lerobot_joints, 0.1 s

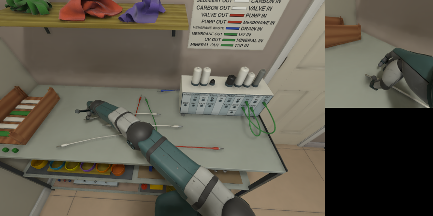R joints -49 79 35 17 42, 586 666 849, -10 50 -86, 95 29 6, 23, tips 18 21 116, 16 75 119, 6 44 74. Torso joints 609. Base. Head 2 48. Camera 19 176 1559, 67 2 -74, 4 -100 0
{"j1.pos": -49.4, "j2.pos": 79.0, "j3.pos": 34.5, "j4.pos": 17.0, "j5.pos": 42.1, "grip.pos": 24, "thumb_x.pos": 18.1, "thumb_y.pos": 21.4, "thumb_z.pos": 115.7, "index_x.pos": 15.5, "index_y.pos": 75.5, "index_z.pos": 119.3, "middle_x.pos": 6.5, "middle_y.pos": 43.5, "middle_z.pos": 74.0, "t1.pos": 608.9, "forward.pos": 0.0, "left.pos": 0.0, "turn_left.pos": 0.0, "pan.pos": 2.0, "tilt.pos": 48.0}

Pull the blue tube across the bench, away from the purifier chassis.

{"j1.pos": -49.4, "j2.pos": 79.0, "j3.pos": 34.5, "j4.pos": 17.0, "j5.pos": 42.1, "grip.pos": 66, "thumb_x.pos": 18.1, "thumb_y.pos": -8.6, "thumb_z.pos": 123.7, "index_x.pos": 15.5, "index_y.pos": 102.5, "index_z.pos": 124.3, "middle_x.pos": 6.5, "middle_y.pos": 43.6, "middle_z.pos": 74.1, "t1.pos": 608.8, "forward.pos": 0.0, "left.pos": 0.0, "turn_left.pos": 0.0, "pan.pos": 2.0, "tilt.pos": 48.0}
